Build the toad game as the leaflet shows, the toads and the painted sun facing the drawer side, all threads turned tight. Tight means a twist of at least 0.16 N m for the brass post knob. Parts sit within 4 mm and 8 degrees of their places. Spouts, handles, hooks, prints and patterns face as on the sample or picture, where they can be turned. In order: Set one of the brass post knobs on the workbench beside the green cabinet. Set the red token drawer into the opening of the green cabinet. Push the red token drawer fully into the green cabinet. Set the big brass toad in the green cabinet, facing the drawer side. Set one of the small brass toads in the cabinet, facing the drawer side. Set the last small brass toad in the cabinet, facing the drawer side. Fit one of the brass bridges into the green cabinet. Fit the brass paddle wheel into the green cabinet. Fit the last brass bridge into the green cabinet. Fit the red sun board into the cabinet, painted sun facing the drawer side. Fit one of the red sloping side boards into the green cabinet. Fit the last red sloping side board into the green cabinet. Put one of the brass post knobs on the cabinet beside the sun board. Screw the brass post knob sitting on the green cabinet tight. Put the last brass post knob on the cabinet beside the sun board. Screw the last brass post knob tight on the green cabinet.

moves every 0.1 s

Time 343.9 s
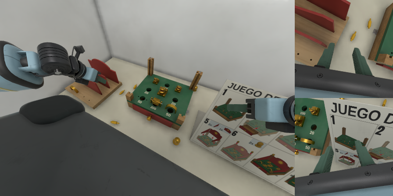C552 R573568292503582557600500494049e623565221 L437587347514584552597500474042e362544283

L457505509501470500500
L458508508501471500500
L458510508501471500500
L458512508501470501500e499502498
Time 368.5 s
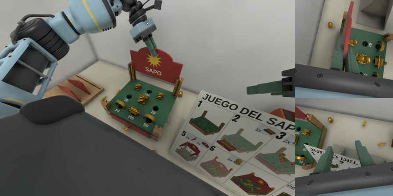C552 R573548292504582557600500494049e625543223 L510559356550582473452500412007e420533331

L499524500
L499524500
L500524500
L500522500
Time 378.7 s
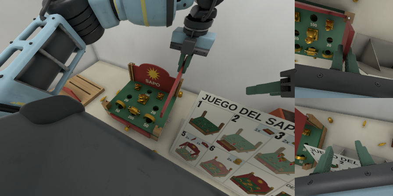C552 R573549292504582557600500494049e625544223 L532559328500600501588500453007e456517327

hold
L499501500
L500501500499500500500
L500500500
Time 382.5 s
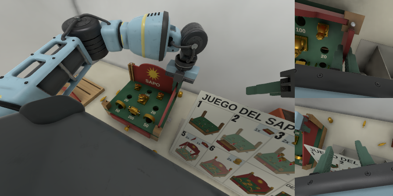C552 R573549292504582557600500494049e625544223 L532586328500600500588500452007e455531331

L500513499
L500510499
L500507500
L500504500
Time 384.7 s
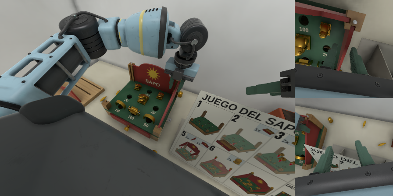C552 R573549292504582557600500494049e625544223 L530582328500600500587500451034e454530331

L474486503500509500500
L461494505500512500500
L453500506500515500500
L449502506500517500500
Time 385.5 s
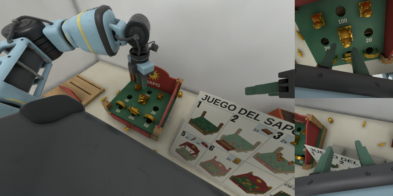C551 R573550293503582557600500494049e625544223 L490582333500600500556500417034e416532330

L447504506500517501500
L448503506500517501500
L448503506500517500500
L448503506499517500500
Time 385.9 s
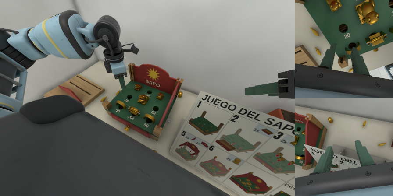C552 R573549293503582557600500494049e625544223 L467583335500600500533500406034e395536321

L447503506499517501500
L448503506500517501500
L448503506500517500500
L448504506500518500500
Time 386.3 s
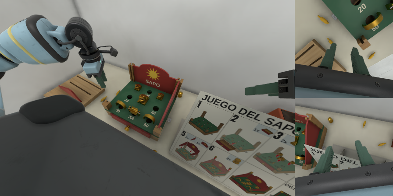C552 R573549293503582557600500494049e625544223 L447584338500600500512500401034e377539307

L448504506500518500500
L448503505500517501500
L448503506500517501500e479507466
L448503506500517500500e481508468
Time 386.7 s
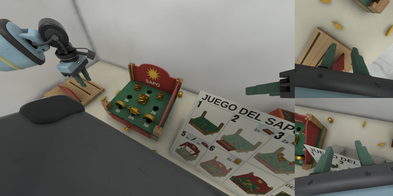C551 R573549292504582557600500494049e625543223 L421585340500600500482500402034e365540291

L448503506500517500500e484508470
L448503506500518500500e487505473
L449504506500517501500e490505477
L452505506500516501500e493504481
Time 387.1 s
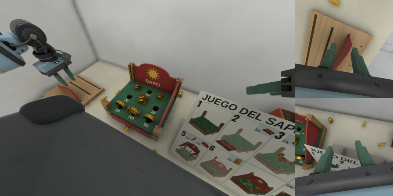C551 R573548292504582557600500494049e625544223 L399587343500600500458500409034e360544279

L459508504500514500500
L470511503500510500500
L482512502500506501500
L493509501
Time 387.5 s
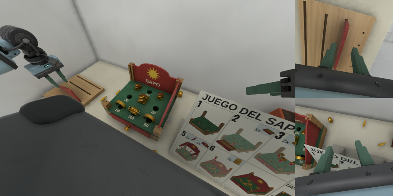C552 R573549292504582557600500494049e625544223 L387591344500600499447499415034e358544274

L498506501501501500500
hold
L500501500500500500500
hold
hold
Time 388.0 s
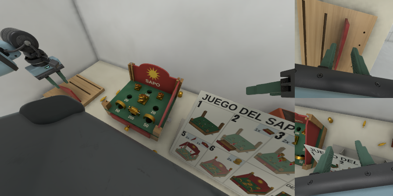C552 R573549292504582557600500494049e625544223 L387592344500600500446500416034e358544273

L501504500
L501510501
L500518502
L500523502
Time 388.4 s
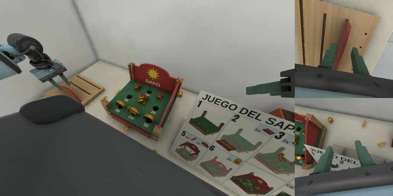C552 R573549292504582557600500494049e625544223 L387598345500600500446500416034e358544274

L500524501
L500521500e500503501
L500514500e500504501
L500507501
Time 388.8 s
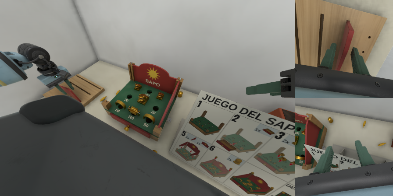C552 R573549292504582557600500494049e625544223 L387605345500600500446500416034e358545274

L500503500
hold
L500500500
L500500500500499500466
hold
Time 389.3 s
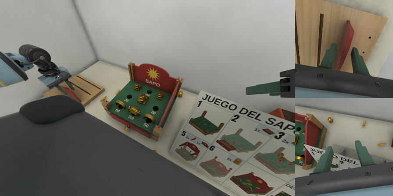C552 R573549292504582557600500494049e625544223 L387606345500600500447500415034e358545274

hold
hold
hold
hold
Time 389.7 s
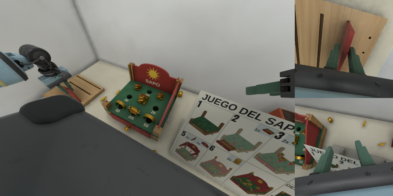C552 R573549292504582557600500494049e625544223 L387606345500600500447500415014e358545274

hold
hold
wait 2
L500497500
L500492500
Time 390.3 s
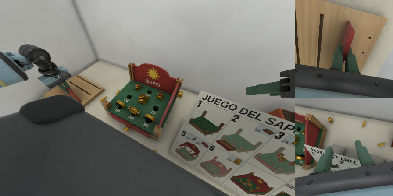C552 R573549292504582557600500494049e625544223 L387606345500600500447500415007e358545274

L501486500
L502481500500499500500
L509477502500495501500
L518475504500490500500
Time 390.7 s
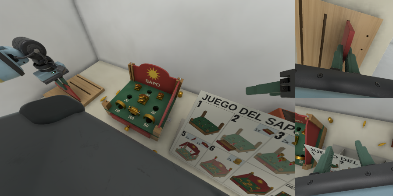C552 R573549292504582557600500494049e625544223 L389598345500600500450500413007e358544275

L529475506500484500500
L537476508500479500500
L543476509500476500500
L545476509500475500500
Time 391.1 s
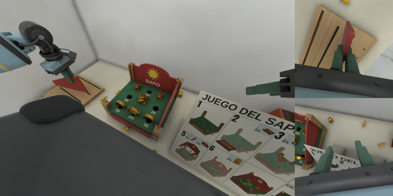C552 R573549292504582557600500494049e625544223 L404587348500600500477500403007e362542285

L545476509500474500500
L545477509500474500500
L545477509500474500500
L546476509500474500500
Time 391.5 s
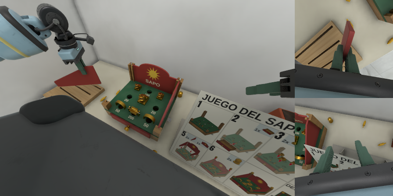C552 R573549292504582557600500494049e625544223 L424577352500600500516500401007e371539300

Re500500500 L545476510500474500500e528487532
L545476509500474500500
L545476509501474500500
L546477509501474500500
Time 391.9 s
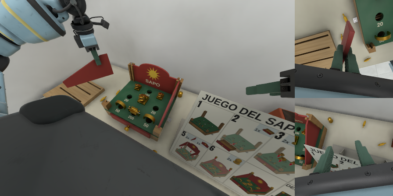C552 R573549292504582557600500494049e625544223 L444567356500600500552500415007e384534313

L545477509500474500500
L544477509500474500500
L540481508500477500500
L535487507501480500500e530487513
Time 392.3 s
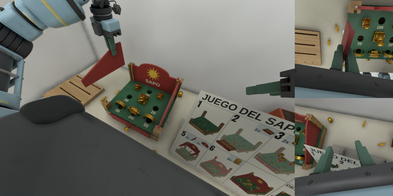C552 R573549292504582557600500494049e625544223 L463557360499600499580500440007e400528323

L524498505501486500500e520492508
L514506503500492500500e510498504
L505509502500496500500
L501507501
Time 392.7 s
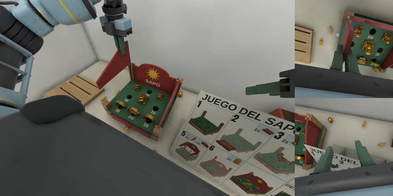C552 R573549293504582557600500494049e625544223 L470559362499600500588501453007e406526325

hold
hold
hold
L499501499
L498502498499501499500
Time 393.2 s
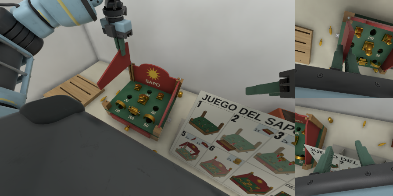C552 R573549293504582557600500494049e625544223 L470560361499600500588501453007e406527325

L498503498
L499505498
L500506499
L501506500
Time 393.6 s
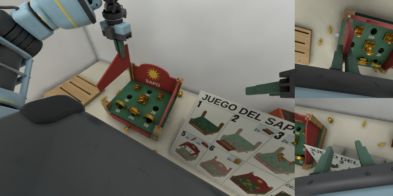C552 R573549293504582557600500494049e625544223 L469562361500600500588500452007e405528325

L501506500
L500505500
L500504500
hold
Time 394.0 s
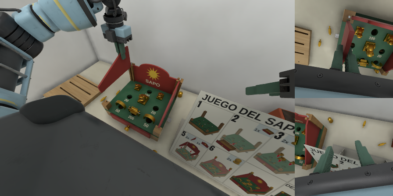C552 R573549293504582557600500494049e625544223 L469564361500600500588500452007e404529325

hold
hold
L500504500
L500510500
L501516500
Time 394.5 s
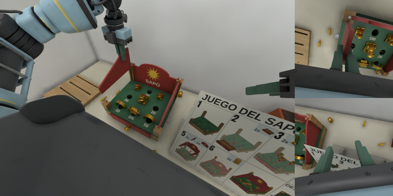C552 R573549293504582557600500494049e625544223 L469566361500600499588500452007e404530325

L501519501
L501520501
L501521501
L501520501
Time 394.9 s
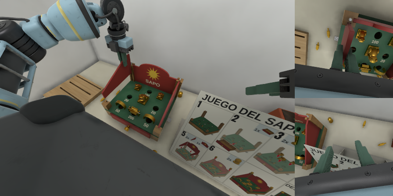C552 R573549293504582557600500494049e625544223 L470575361500600500588500452007e403533325

L501518500
L500513500
L500510500
L500506500
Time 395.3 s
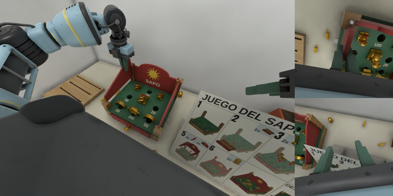C552 R573549293504582557600500494049e625544223 L470581361500600499588500452007e403535325

L500504500
hold
hold
hold
L500504500
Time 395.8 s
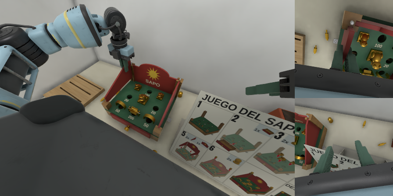C552 R573549293504582557600500494049e625544223 L470582361500600499588500452007e403536325

L500509499
L500513499
L500514499
L500513499e498501499
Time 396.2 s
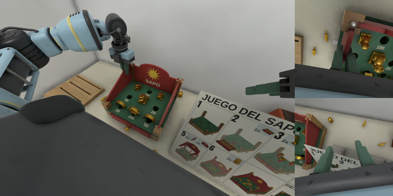C552 R573549293504582557600500494049e625544223 L470587361500600499588500452007e402538325

L500510500
L500506500
L500504500
hold
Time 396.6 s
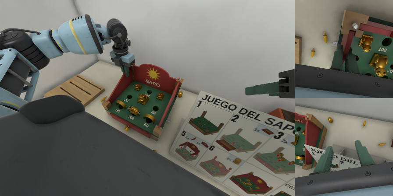C552 R573549293504582557600500494049e625544223 L470591361500600500588499452007e402538325

hold
L500502500500500500516
hold
hold
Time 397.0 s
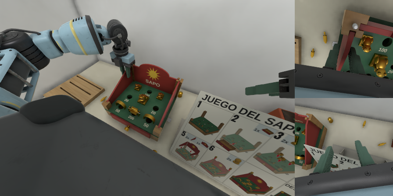C552 R573549293504582557600500494049e625544223 L470591361500600500588500452023e402538325

hold
L500497500
L500492500
L501485499
L501478498
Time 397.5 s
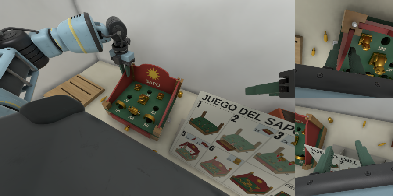C552 R573549293504582557600500494049e625544223 L470588361500600500588500452023e402537325

L503474492500499500534
L507475482500497500500
L512480470500496500500
L517485459500494500500
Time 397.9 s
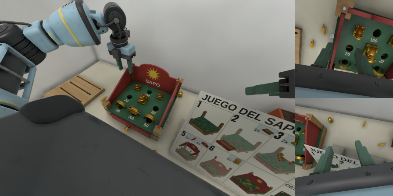C552 R573549293504582557600500494049e625544223 L473578354501600500589499455057e402534325

L519489452499493501500e505491502
L520490450499493500500e508489503
L520492449500493500500
L520493450500493500500
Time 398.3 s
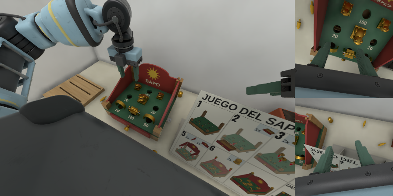C552 R573548292504582557600500494049e625544223 L481572332500600500594500465057e405529326

L520497450499493500500
L520499450499493500500
L520502451499493500500
L519505452499493500500e531489506
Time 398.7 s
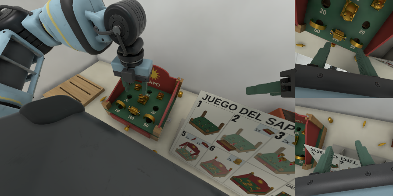C552 R573549292504582557600500494049e625544223 L490572310500600500597500475057e415526329

L518512455499493500500
L517522459500493500500
L516531462500493499500
L515536464499493499500
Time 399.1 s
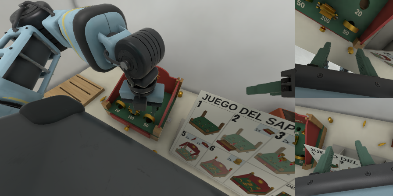C552 R573548292504582557600500494049e625544223 L497580292500600500599500485057e431525331

L514538465499493500500
L514539465500493500500
L514538466500493500500e546518498
L513538467500493500500e544520496
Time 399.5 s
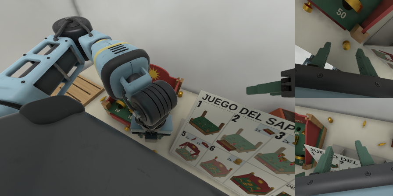C552 R573548292504582557600500494049e625544223 L503597277500600500600500496057e450533332

L511535473500494499500e537522494
L508530480500496499500e526522495
L505523489e516516496
L502514496500499500500
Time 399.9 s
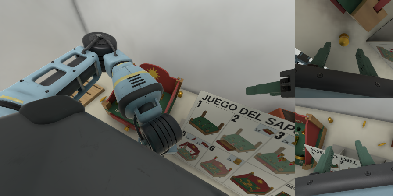C552 R573549292504582557600500494049e625544223 L506610268500600500600500502057e463541329

L500507499
hold
hold
hold
L500504500
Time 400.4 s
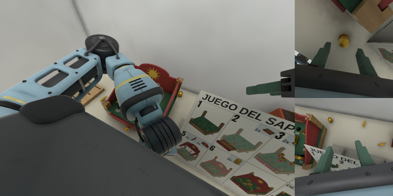C552 R573548292504582557600500494049e625544223 L507612267500600500600500503057e463542329

L500509501
L499516501
L500520501
L500520500
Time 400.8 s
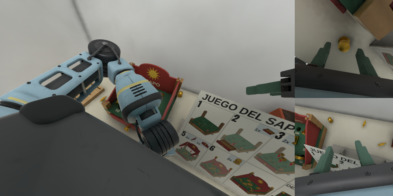C552 R573548292504582557600500494049e625544223 L506619267500600500600500503057e463547329

L500517500
L500512500
L500507500
hold
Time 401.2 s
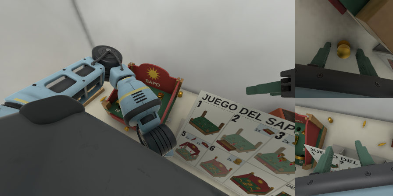C552 R573548292504582557600500494049e625544223 L506624267500600500600500503057e463551329

hold
L500500500499500499460
L500500500499500499460
L500500500500500500460
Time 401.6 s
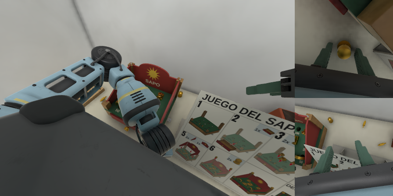C552 R573548292504582557600500494049e625544223 L506624267501600499600499503042e463551329

L500500500500500500460
L501500500500500500472
hold
hold
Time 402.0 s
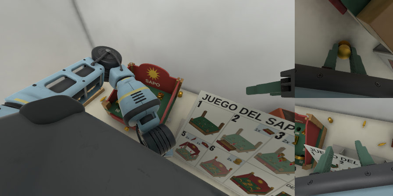C552 R573548292504582557600500494049e625544223 L507624267500600499600500503026e463551329

hold
L500496501
L499492501
L498485502e498487501
L497478504500499500500e496480502
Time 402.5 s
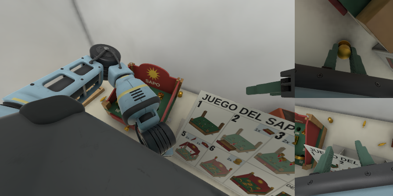C552 R573549292504582557600500494049e625544223 L506621268501600499600499503026e462549329

L494470510500497500500e485478505
L489465517500496501500e474476507
L485461523500496501500e464472507
L483460526500495500500e457471505
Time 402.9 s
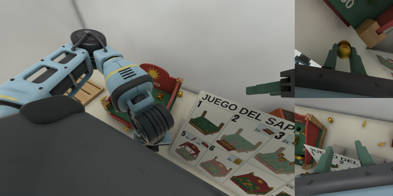C552 R573549292504582557600500494049e625544223 L502606275500600499600500508026e452538332

L482459528500494500500e453472502
L482458529500494501500e453475499
L482458529500494500500e454477495
L482458529500494500500
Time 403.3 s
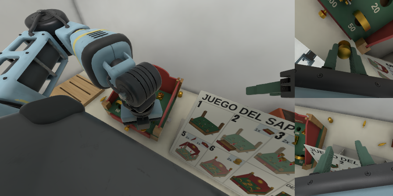C552 R573549292503582557600500494049e625544223 L494588287501600499599499517026e431527332

L483458528500494500500
L483460529500494501500
L483466532500495501500
L483473537500495500500
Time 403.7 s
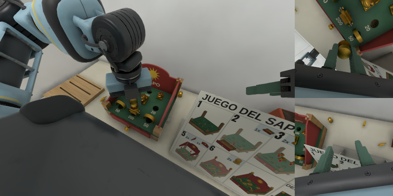C552 R573549292503582557600500494049e625544223 L487571300500600499597500525026e414522327

L484484543500494500500
L485493547500494500500
L486498550500494501500e482506494
L487500551501494501500e486504495
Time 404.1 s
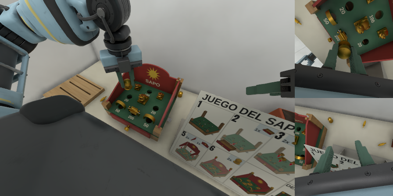C552 R573549292504582557600500494049e625544223 L480567320501600498594500533026e404524324

L489500552501494500500
L492501553501494500500
L496501553500494500500
L500501553500494500500
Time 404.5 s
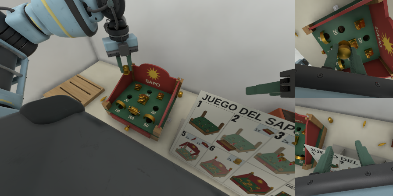C552 R573549292504582557600500494049e625544223 L476567343501600498591500542026e403527324

L501501553501495500500
L501501553501495500500
L502503549501495500500e523496508
L502507542501495501500
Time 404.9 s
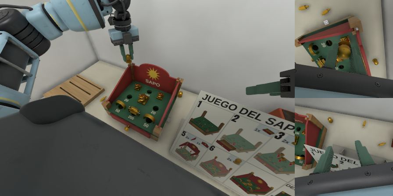C552 R573549292504582557600500494049e625544223 L476567363501600497588500548026e411527327

L502510530
L502513518501498500500
L502513508
L502509502
